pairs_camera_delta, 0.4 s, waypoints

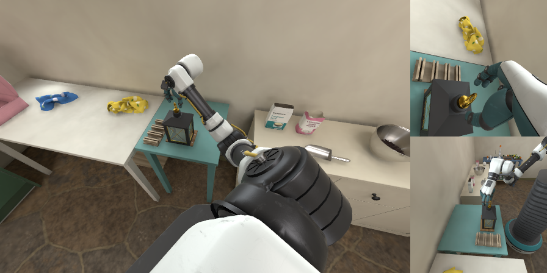R -139 -160 713, 0 62 79, -74 -52 41, 53, tips 15 15 124, 23 80 125, 5 86 124, -10 40 66, -21 39 60. Base. Head -47 51. Camera 719, 0 -62 -78

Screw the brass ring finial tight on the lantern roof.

position x=-13 y=-6 z=-45 rotation rx=+0.0 ry=-0.5 rz=-0.8 grip=-2 thumb thumb_x=+0 thumb_y=+0 thumb_z=+0 index index_x=+0 index_y=+0 index_z=+0 middle middle_x=+1 middle_y=-6 middle_z=+1 ring ring_x=+0 ring_y=+0 ring_z=+0 little little_x=+1 little_y=+0 little_z=+0 | base forward=+0 left=+0 turn_left=+0.0
